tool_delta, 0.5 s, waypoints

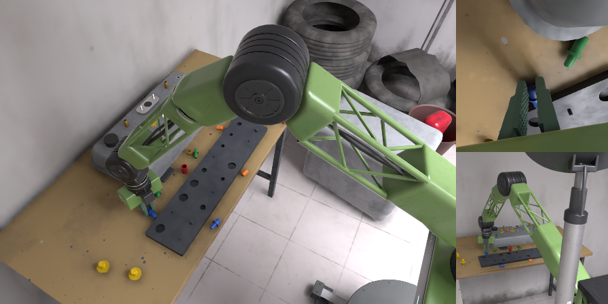R -236 930 527, 5 100 -6, 72 0 69, 13. Camera 933, 0 77 63, 100 0 0

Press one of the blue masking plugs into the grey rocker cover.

R500501452501500516487
